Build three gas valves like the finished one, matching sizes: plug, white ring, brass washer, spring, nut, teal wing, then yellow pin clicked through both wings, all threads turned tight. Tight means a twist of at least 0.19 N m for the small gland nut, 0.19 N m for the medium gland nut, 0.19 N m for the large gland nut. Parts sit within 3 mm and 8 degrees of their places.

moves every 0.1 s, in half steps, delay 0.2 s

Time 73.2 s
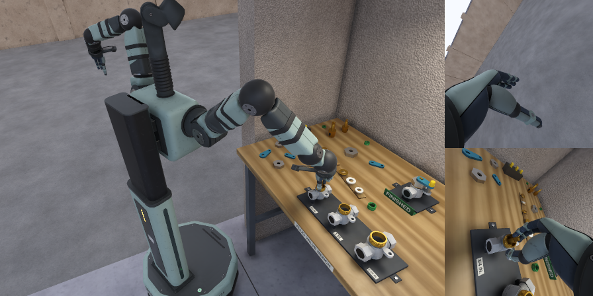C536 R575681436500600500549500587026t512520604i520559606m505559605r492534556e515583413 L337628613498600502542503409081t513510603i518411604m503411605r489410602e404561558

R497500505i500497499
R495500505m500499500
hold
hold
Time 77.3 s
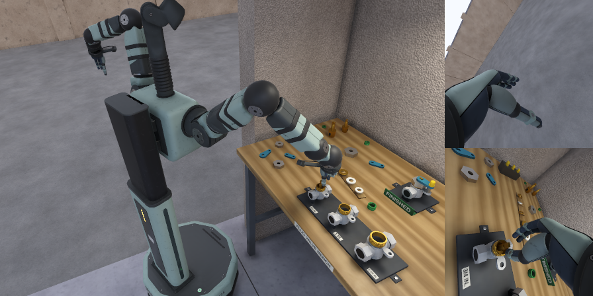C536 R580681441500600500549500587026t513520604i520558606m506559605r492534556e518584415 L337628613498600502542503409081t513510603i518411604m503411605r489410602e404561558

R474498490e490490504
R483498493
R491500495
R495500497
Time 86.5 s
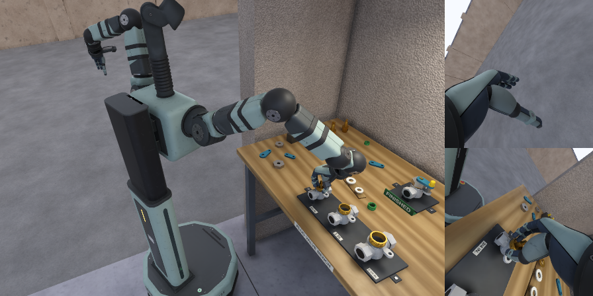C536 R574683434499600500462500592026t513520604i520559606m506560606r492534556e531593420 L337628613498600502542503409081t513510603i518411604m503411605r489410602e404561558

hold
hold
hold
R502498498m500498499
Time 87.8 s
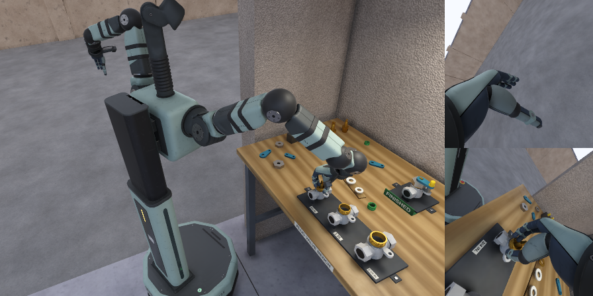C536 R574683434499600500462500592026t513520604i520559606m505559606r492534556e531593420 L337628613498600502542503409081t513510603i518411604m503411605r489410602e404561558

hold
hold
hold
hold
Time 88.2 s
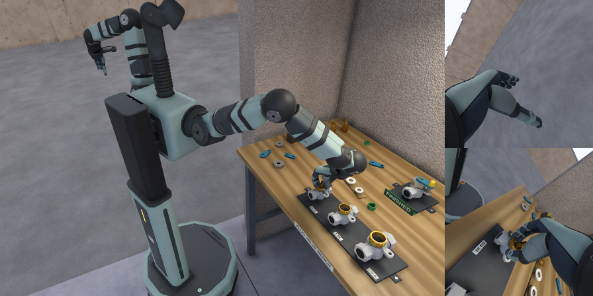C536 R574683434499600500462500592025t513520604i520559606m505558606r492534556e531593420 L337628613498600502542503409081t513510603i518411604m503411605r489410602e404561558

Rm500498499
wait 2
R500498500
R497494507
R494490515
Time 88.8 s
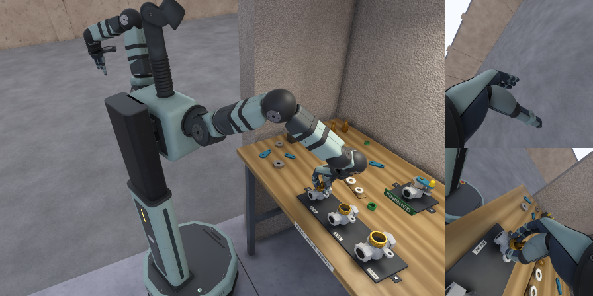C536 R574683434499600500462500592025t513520604i520559606m506558605r492534556e531593420 L337628613498600502542503409081t513510603i518411604m503411605r489410602e404561558

R499490518m499499499
R506490515m500501500
R512492512
R513494508m500502501
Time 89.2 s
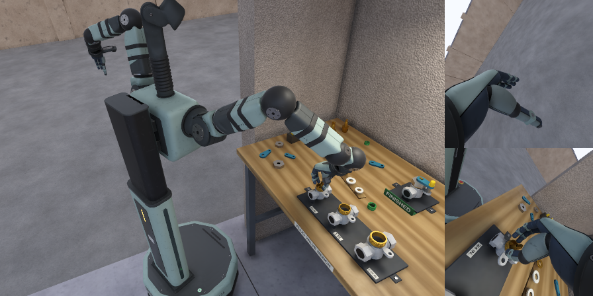C536 R575682437500600500462500593025t513520604i520559606m505557604r492534556e531591421 L337628613498600502542503409081t513510603i518411604m503411605r489410602e404561558

R509496505
hold
hold
hold
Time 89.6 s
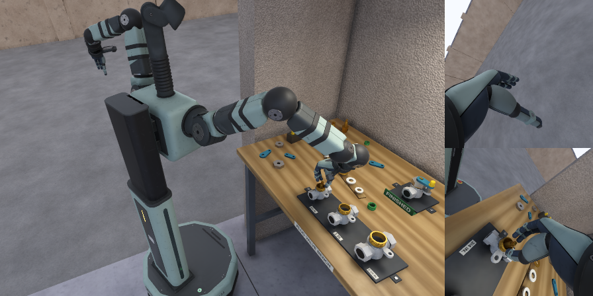C536 R577681439499600500462500593026t513520604i520559606m505558605r492534556e531592421 L337628613498600502542503409081t513510603i518411604m503411605r489410602e404561558

R498498500500512500500
R500498500500524500500t499501500i500497500m500498500
R498498500500520500500t499504500i500493500m500495500
hold
Rt500504500i500493499m500495500
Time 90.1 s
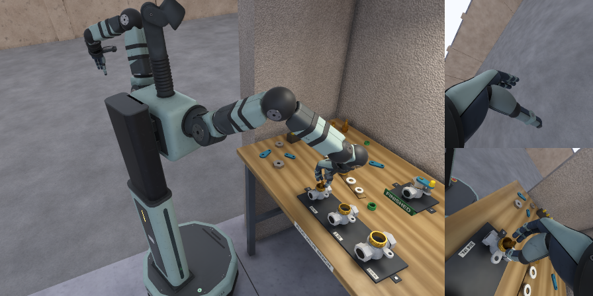C536 R577681439499600500473500596022t513521604i520556606m505557605r492534556e530591419 L337628613498600502542503409081t513510603i518411604m503411605r489410602e404561558

Rt500504500i500493499m500495500
Ri500494500m500495500
Rt500504500i500495500m500495500
Rt500504500i500501500m500495500
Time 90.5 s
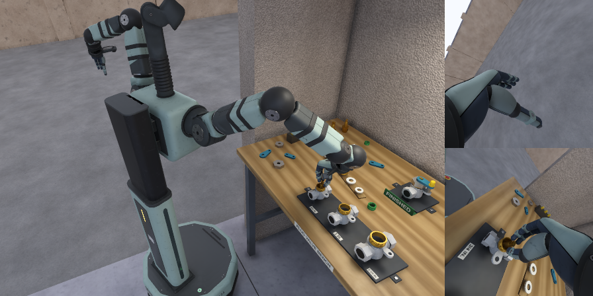C536 R577681439499600500473500596012t513526604i520549605m505551605r492534556e529591419 L337628613498600502542503409081t513510603i518411604m503411605r489410602e404561558

Rt500504500m500495500
Rt500504500m500495499
Rt500504500m500495500
Rt500502500i500499500m500499500
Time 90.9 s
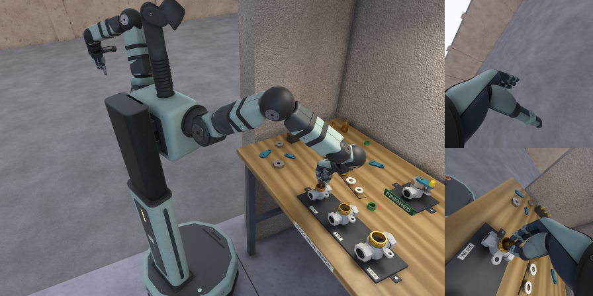C536 R577681439499600500473500596005t513530604i520549606m505545605r492534556e529591419 L337628613498600502542503409081t513510603i518411604m503411605r489410602e404561558

Rt500505498i499496499m500499499r500500499
Rt501510496i499493498m500497497r500500497
Rt501513494i498492497m500495496
Rt501510496i499494498m500497498
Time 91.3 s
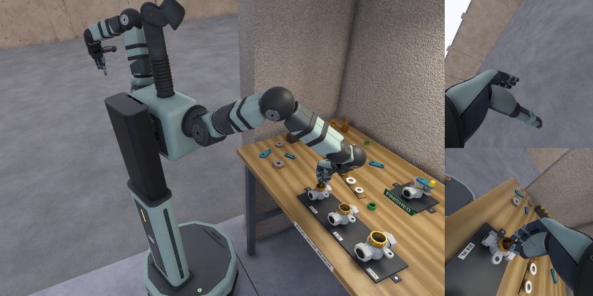C536 R577681439499600500473500596001t513532604i520548605m505542604r492534555e529591419 L337628612498600502542503409081t513510603i518411604m503411605r489410602e404561558

Rt501509496i499495498m500498499r500500498
Rt501506498i499497499m500499500r500500498
Rt501504499m500500501r500500498
Rr500500498
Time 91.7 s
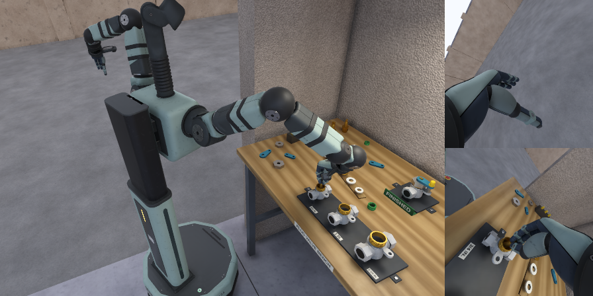C536 R577681439499600500473500596000t513536602i520546605m505540603r492534551e529591419 L337628612498600502542503409081t513510603i518411604m503411605r489410602e404561558

Rt501506498m500499500r500500498
Rt501507498i499496499r500500498
Rt501505498i499497499r500501498
Rt501506498
Rt501507497i499496498m500498499
Rt501509496i499495498r500501499
hold
Rt501510496m499497498
Ri499495498r500501499
Rt501509497
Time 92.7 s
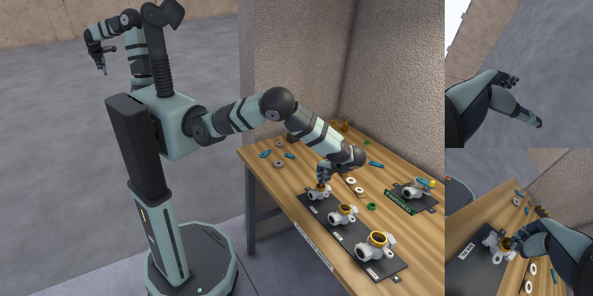C536 R577681439499600500473500596000t514536603i520545605m505540603r492536547e529591419 L337628612498600502542503409081t513510603i518411604m503411605r489410602e404561558

Rt500503498i499499499m500502500r500500502
Rt499492501i500507501m501511502r500499504
Rt499485502i501512501m501517502r500498508
Rt499484502i501512501m501517502
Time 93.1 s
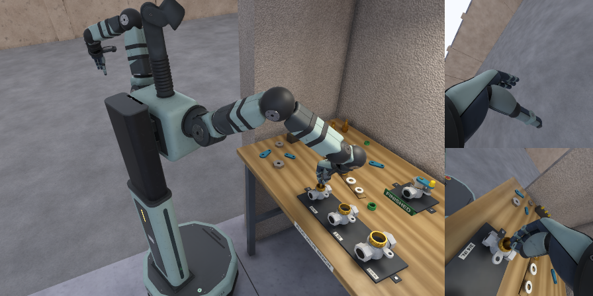C536 R577681439499600500473500596000t513535602i520546604m504542603r492536549e529591419 L337628612498600502542503409081t513510603i518411604m503411605r489410602e404561558

Rt500490501i500511500
Rr500500502
Rt500499500i499501500m500501500
R498500498m500499500
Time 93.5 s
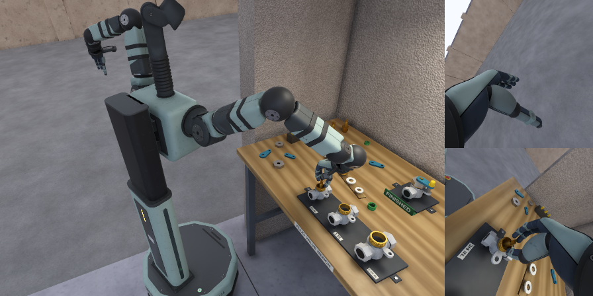C536 R577681439499600500473500596025t513521604i520560605m505559605r492534555e529591419 L337628613498600502542503409081t513510603i518411604m503411605r489410602e404561558

R496502499i500498500
R494506501
R492508501
R494508501
